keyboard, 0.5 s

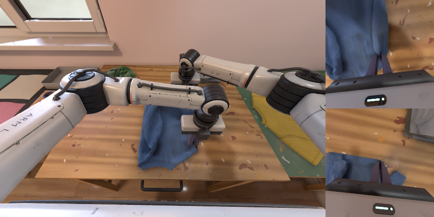R 103 469 496, 1 95 31, 100 0 -1, 6. L 125 471 203, 0 100 0, 100 0 -1, 15. Base. Camera 1306, 0 77 64, 100 0 0

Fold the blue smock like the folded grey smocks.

R> a4 s1 x3 L> a6 f2 s1 x8
